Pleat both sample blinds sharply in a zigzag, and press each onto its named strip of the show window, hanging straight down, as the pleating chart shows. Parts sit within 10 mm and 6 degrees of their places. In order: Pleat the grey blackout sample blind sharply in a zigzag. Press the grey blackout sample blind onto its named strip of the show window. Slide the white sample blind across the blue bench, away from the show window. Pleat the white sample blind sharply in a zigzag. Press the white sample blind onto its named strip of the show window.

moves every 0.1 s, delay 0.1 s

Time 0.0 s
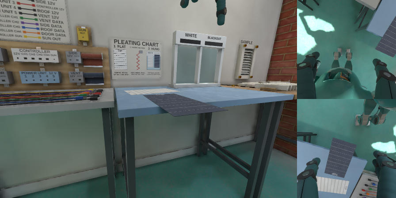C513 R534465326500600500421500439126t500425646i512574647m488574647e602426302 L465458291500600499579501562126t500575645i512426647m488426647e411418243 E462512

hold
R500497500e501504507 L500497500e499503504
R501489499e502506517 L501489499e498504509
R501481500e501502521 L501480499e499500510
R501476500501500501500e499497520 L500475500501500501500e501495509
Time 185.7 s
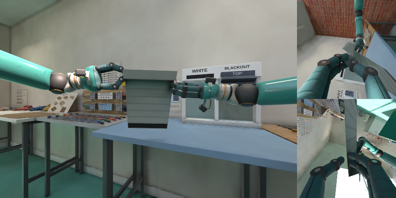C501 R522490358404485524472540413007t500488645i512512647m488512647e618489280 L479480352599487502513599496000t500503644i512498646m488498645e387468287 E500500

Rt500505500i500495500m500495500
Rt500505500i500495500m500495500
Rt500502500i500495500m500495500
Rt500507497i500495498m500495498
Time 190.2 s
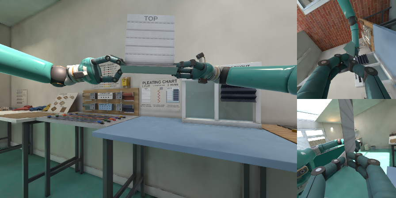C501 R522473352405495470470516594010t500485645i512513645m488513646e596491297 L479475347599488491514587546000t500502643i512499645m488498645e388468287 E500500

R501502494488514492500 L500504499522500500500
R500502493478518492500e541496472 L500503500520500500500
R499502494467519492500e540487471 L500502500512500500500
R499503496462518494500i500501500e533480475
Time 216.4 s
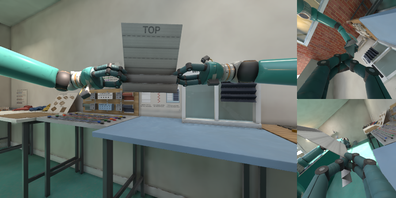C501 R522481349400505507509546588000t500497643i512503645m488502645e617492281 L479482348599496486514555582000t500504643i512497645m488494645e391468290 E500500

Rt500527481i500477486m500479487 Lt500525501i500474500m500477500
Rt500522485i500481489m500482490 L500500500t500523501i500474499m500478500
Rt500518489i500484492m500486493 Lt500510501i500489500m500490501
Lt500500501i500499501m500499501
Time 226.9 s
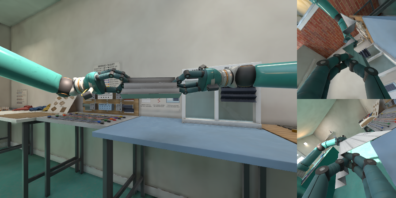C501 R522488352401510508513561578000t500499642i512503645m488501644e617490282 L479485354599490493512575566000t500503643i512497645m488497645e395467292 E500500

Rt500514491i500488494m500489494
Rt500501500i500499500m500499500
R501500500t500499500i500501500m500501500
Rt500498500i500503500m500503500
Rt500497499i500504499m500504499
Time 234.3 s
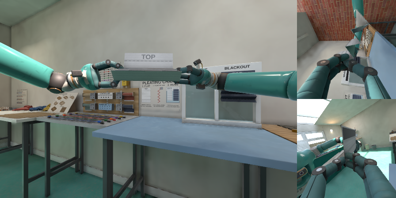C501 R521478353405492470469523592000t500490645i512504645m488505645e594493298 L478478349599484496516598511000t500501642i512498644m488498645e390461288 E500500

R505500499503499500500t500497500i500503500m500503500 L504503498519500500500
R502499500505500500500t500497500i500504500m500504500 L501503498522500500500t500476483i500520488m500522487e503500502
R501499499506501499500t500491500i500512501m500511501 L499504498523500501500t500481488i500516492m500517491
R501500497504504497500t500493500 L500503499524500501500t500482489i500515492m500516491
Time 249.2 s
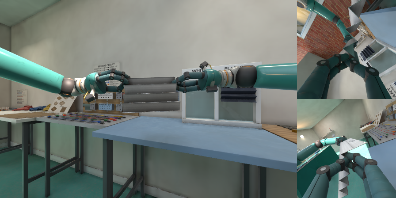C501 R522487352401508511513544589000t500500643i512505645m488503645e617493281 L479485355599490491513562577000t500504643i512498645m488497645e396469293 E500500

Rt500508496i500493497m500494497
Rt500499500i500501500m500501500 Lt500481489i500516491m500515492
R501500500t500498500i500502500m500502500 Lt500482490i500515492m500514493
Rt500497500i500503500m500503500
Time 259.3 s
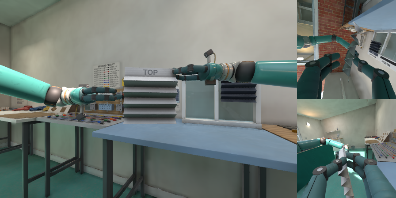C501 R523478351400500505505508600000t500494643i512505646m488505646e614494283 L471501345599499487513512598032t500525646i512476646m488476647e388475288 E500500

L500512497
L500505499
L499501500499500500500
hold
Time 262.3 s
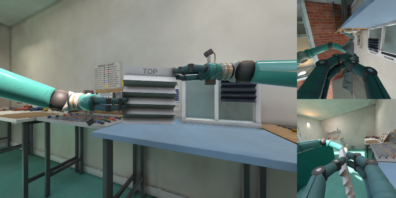C501 R523478351400500505505508600001t500490644i512507646m488508646e614494283 L479505347600504493507487599000t500501643i512496644m488497645e389476289 E500500

Rm500509501
Rt500494502
hold
hold
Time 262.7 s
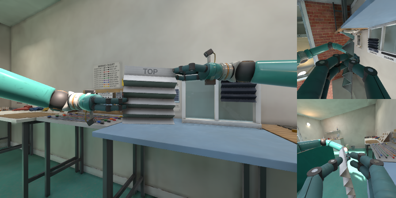C501 R523478351400500505505508600019t500481645i512518646m488517647e614494283 L479505347600504493507487599000t500501643i512496644m488497645e389476289 E500500

hold
R501500500
R502500500
R503500501
R507500501
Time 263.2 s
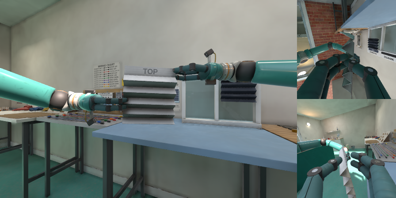C501 R523478351400500505505508600019t500481646i512518646m488517647e615494283 L479505347600504493507487599000t500501643i512496644m488497645e389476289 E500500

R512500501
R519501501
R523500501
R519500501
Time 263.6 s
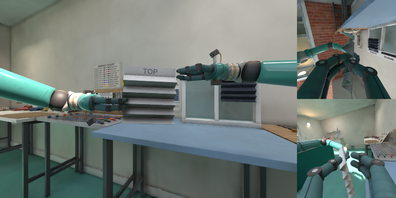C501 R531478352400500505505508600019t500481646i512518646m488517647e617494281 L479505347600504493507487599000t500501643i512496644m488497645e389476289 E500500

R512501500
R506500500
hold
hold
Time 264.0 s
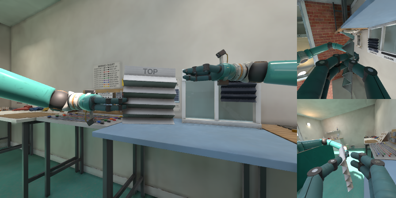C501 R534478352400500505505509600019t500481646i512518646m488517647e617494280 L479505347600504493507487599000t500501643i512496644m488497645e389476289 E500500

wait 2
B503501497
B510502489
B520504478
L500501502500500500500t500474482m500525485 B530506466
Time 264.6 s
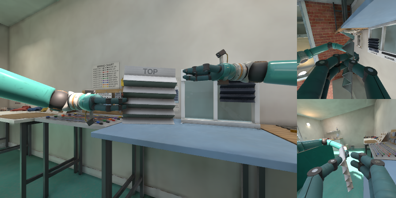C500 R534478352400500505505508600019t500481646i512518646m488517647e618494281 L479505347600504493507487599000t500501643i512496644m488497645e390476292 E500500

B540507456
B548508446
B555509438
B561510432
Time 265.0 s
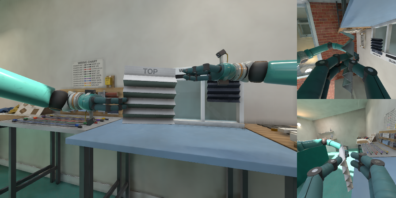C501 R534478352400500505505508600019t500481646i512518646m488517647e619494280 L479505347600504493507487599000t500501643i512496644m488497645e391476295 E500500

B565511428
B567511425
B567510424
B566510425
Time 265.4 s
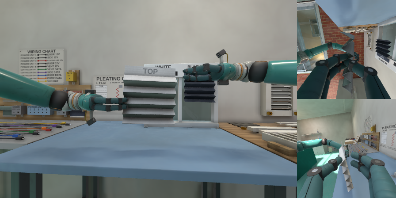C501 R534478352400501505505509600019t500481646i512518646m488517647e619493280 L479505347600504493507487599000t500501643i512496644m488497645e391476296 E500500

B562509430
B558509435
B552509441
B544508449
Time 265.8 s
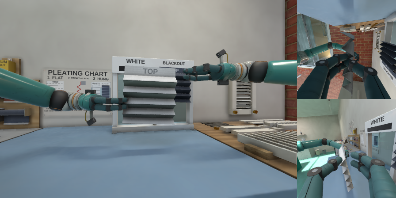C501 R534478352400500505505509600019t500481646i512518646m488517647e619493280 L479505347600504493508487599000t500501643i512496644m488497645e391476293 E500500

B535506460
B526505471
B516503482
hold
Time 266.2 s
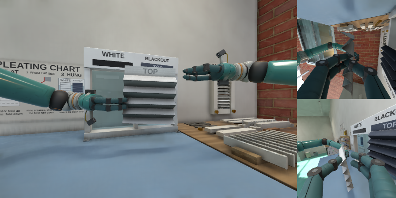C501 R534478352400500505505509600019t500481646i512518646m488517647e618493280 L479505347600504493508487599000t500501643i512496644m488497645e390476289 E500500

hold
R500498497499500500500t500501500m500499500 L500498498 B500500500
R496498498495500502500t500505500i500496500m500495500 L496497499499499500500
R490497499489500504500 L492495501498499499500
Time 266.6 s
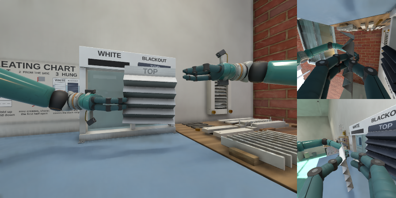C500 R534477352400500505505510599019t500482646i512518646m488517647e617494280 L479504347600504493507487599000t500501643i512496644m488497645e389476289 E500500

R480492494478501508500t500505500i500496500m500495500 L484489500497498498500
R471486489468501511500t500505500i500496500m500495500 L476484499495496498500
R463485489459501514500t500505500i500496500m500495500 L468481501493495498500
R459484491454502517500t500505500i500496500m500495500e500499501 L464480505492494497500
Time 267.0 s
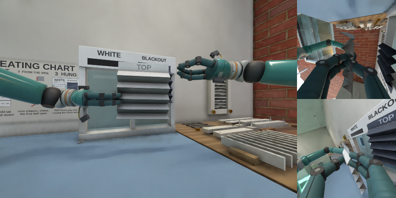C501 R524473349401490508503546589007t500488646i512513646m488511647e618495280 L470499347600501498502493600000t500501643i512496644m488497645e383473283 E500500

R457485493452502518500t500505500i500496500m500495500e498497503 L463481509492494497500
R457486495452502517500t500505500i500496500m500495500e493496508 L463482511493495497500m500525484
R457487497452502517500i500495500e488496513 L463484514493495497500
R457489500451502517500i500495500e484496517 L463488516493495498500
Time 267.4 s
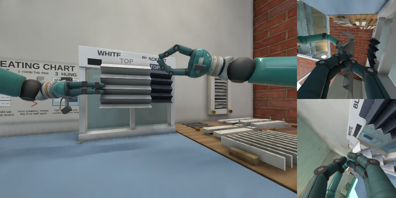C501 R505466346406477524487592536000t500494646i512509646m488506647e615493283 L454491351600497506494505600000t500501643i512496644m488497645e379470278 E500500

R457489504451502518500t500503498i500498499m500497498 L467489517494495498500
R457489506452502518500t500512494i500492496m500490495 L473491515495496498500
R456492508452502517500t500521488i500486492m500483491e462502526 L481495511496497498500
R457494511452502516500t500519489e455506526 L488497507
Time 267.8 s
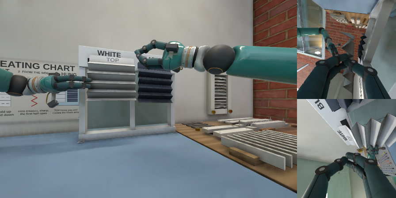C501 R487461348412479543463587468000t500497644i512505645m488503646e602492293 L441487358599495513488514598000t500501643i512496644m488497645e379470278 E500500

R457495514451502517500t500511494i500492497m500490496e448505526 L495499504
R457496516452502517500t500504498i500498499m500496498e445503523
R461496517457502515500t500498500i500502501m500499500e448500518
R467497516462502513500m500499500
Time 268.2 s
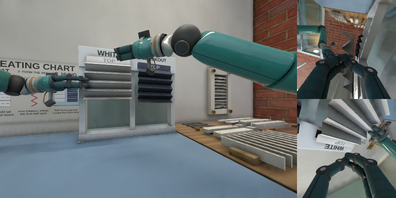C501 R468459354417494555447536423000t500498644i512504645m488503646e580494303 L439486359599495514487514598000t500501643i512496644m488497645e380470279 E500500

R477499512473502509500m500499500
R486499508484501505500
R494500504493500503500
R499499502498500501500m500499499
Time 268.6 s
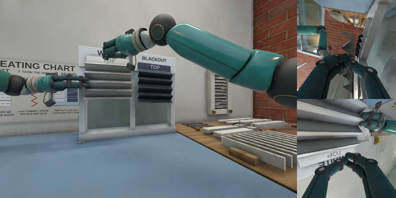C501 R459459359418505557443501418000t500496644i512505645m488504647e570492305 L439486359599495514487514598000t500501643i512496644m488497645e380470279 E500500

hold
R501500500
hold
Ri500499500
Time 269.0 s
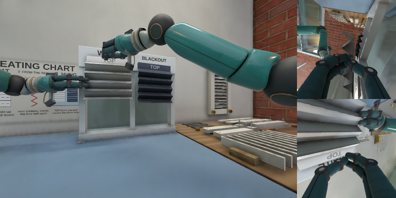C501 R459459359418505557443500418000t500496644i512505646m488504646e570492305 L439486359599495514487514598000t500501643i512496644m488497645e380470279 E500500

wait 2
R497502508 L498500504
R494503517 L496501508501500501500
R492502523 L496502511
R493501525 L496503512502500500500
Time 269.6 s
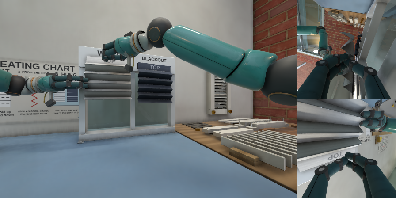C501 R457459363418506557443500418000t500496644i512505646m488504646e567490306 L438486362599495514487514598000t500501643i512496644m488497645e382472282 E500500

R493500523 L497502509t500475482m500526483
R494500521 L497502509
R494502520 L496502509t500474480m500524486
R495502517
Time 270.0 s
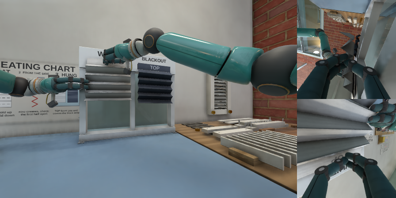C500 R454459373418505557443500418000t500496644i512505646m488504646e563486308 L438487364599495514487512598000t500500643i512496645m488497645e383473284 E500500

R496503514 L496502508500501501500
R497502513
R496502512t500510495i500491496m500490495
R495502512t500513493i500487494m500485493
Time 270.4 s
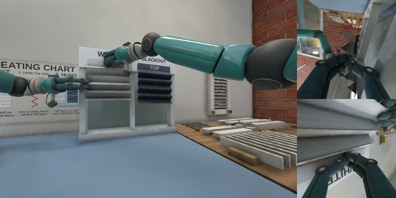C500 R453459377418505557443501418000t500500642i512506646m488506646e561484308 L437487364599496515486512598000t500500643i512495645m488496646e383473284 E500500

R495502512t500509496i500490495m500487495
Rt500504499i500494498m500491498
Rt500500501i500498499m500494500
Rt500499501i500499499m500495500
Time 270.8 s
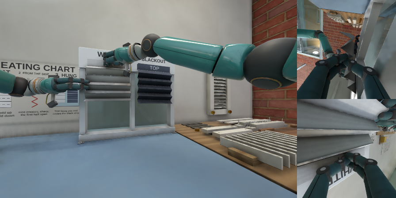C500 R453459377417505556444501417000t500501642i512507646m488505645e561484308 L437487364599496515486512598000t500500643i512495645m488497646e383473284 E500500

Rt500500501m500494500
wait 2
R497502508
R499502503
R501502495
R503502486m500494498
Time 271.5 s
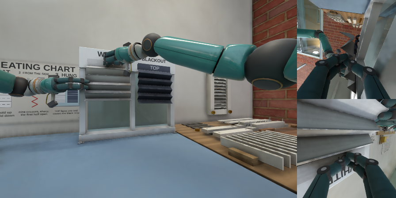C500 R454459376418505557443501418000t500500644i512507646m488505647e562485308 L438487364599496515486512598000t500499643i512495645m488496646e383473283 E500500

R506502480t500500499m500496498 L496501506
R507502479i500497499m500496498 L497501504
R506501484t500502499i500496499m500495498 L498501502
R503501489t500505498i500495498m500493497 L499501501
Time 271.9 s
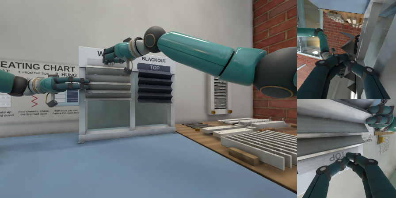C501 R456459367418505557443500418000t500498644i512506646m488504647e567490306 L438487363599496515486512598000t500500643i512495645m488496646e382472282 E500500

R501501494t500506497i500494497m500493496 L499501500
Ri500495498m500493497
Rt500501500i500499500m500497499 L499501501
R500500501t500498500i500501500m500499499
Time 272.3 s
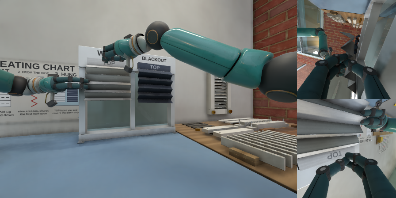C501 R457459364418505557443500418000t500499643i512505646m488503646e568490306 L438487363599496514487512598000t500500643i512496645m488497646e382472282 E500500

Rt500498501m500499499
hold
Rt500499500
hold
hold
Ri500499500
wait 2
R499501501
hold
Rm500499500
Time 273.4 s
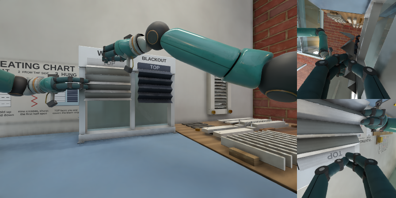C501 R457460364418505557443500418000t500497643i512505646m488504646e568490306 L438487363599496514487512598000t500500643i512496645m488497646e382472282 E500500

hold
R501500500t500497501i500501500m500501500 Lt500486491i500511495m500513494
R503500499t500489502i500508501m500510501 Lt500499500i500501500m500501500
R507500497t500480502i500516501m500519501 L498501501t500501500i500499500m500499500
R512500495t500479501i500517500m500520500 Lt500502500i500498500m500498500
R516500493t500486500i500512500m500514500 L498500501t500503499i500497499m500497499
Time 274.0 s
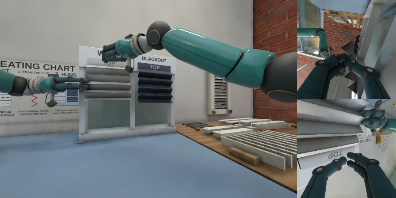C501 R459459363418505557443500418014t500484645i512515647m488515647e571491305 L438487363599496513487512598000t500502644i512493646m488495646e382472282 E500500

R520501491 L497500501t500511500i500492500m500492500
R523501490t500498500m500502500 L494501500t500518501i500486501m500487500
R525500489 L488501499t500521501i500486501m500486500
R525501489 L481501496t500521502i500494501m500492500
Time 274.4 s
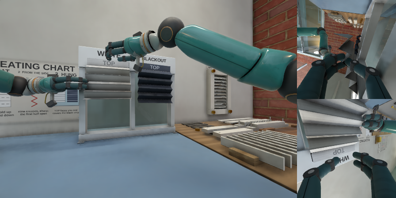C500 R468459359418505557443500418033t500474645i512523646m488525647e580493303 L437487362599496513488512599006t500508643i512484646m488486646e381472282 E500500

R525501489t500501500m500499499 L476501490t500519502i500501501m500498501e490494489
R524501490 L480501478t500517502m500502501e483488479
R523500489 L498500459t500499501i500503500
R522499488 L508500450t500492501
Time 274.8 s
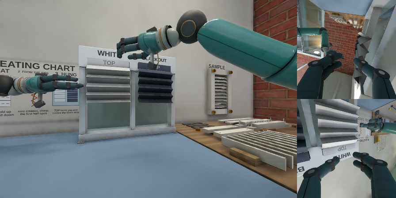C501 R480460354418506557443500418032t500475645i512523646m488524646e592493298 L431487354599496514487512598029t500528645i512482647m488482647e374468271 E500500

R518499490501500500500 L512500451t500491500
R513500494 L511501461t500494500
R508500497e507503496 L508500473
R505500498 L505500485
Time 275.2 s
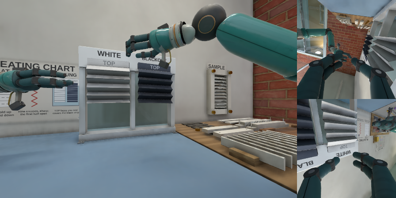C501 R487459350418505557443500418032t500475645i512523646m488524646e597494296 L435487335599496514487512598019t500519646i512483647m488483647e367463257 E500500

L502500494
hold
hold
hold
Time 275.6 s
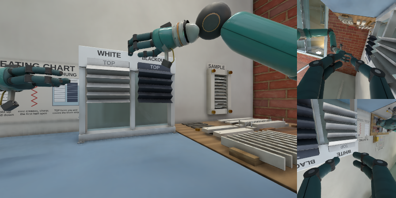C501 R488459350418505557443500418032t500475645i512523646m488524646e598494296 L436487332599496514487512598018t500518646i512483647m488483647e367462256 E500500

hold
hold
hold
hold
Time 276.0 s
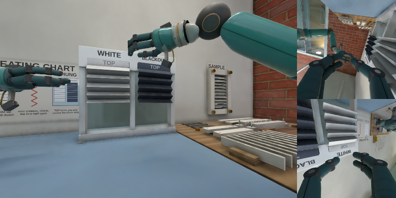C501 R487459350418505557443500418032t500475645i512523646m488524646e598494296 L436487332599496513487512598018t500518646i512483647m488483647e367462256 E500500

hold
hold
hold
hold
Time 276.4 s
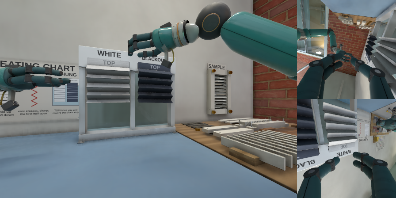C501 R487459350418505557443500418032t500475645i512523646m488524646e598494296 L436487332599496513487512598018t500518646i512483647m488483647e367462256 E500500

done
